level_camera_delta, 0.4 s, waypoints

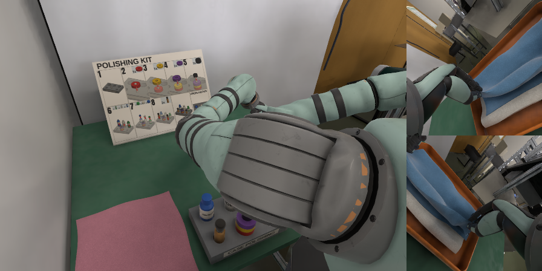R 273 482 553, 0 100 0, 89 0 46, 0, tips 15 38 102, 18 49 105, 3 43 104. L 209 476 735, -1 100 5, -87 2 -50, 0, tips 9 -31 103, 17 -37 104, 3 -45 103. Base. Camera 532, 0 58 82, 100 0 0

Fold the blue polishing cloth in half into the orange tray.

R507505503500500500500t500512495i498488496m501496498 L507505503500500500500t506484494i499511495m500502499 B500500500
